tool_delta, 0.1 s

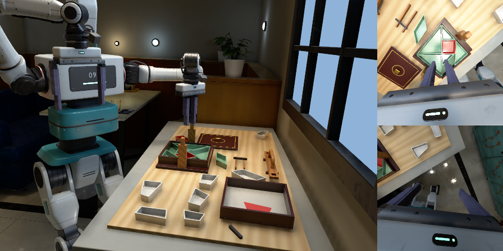R -325 196 901, 0 100 0, -71 0 -71, 128. L 16 335 1234, 1 100 0, -74 0 -67, 28. Base. Camera 519, 1 27 96, 100 -4 0

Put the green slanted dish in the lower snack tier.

R500500500 L499500500 B500500546
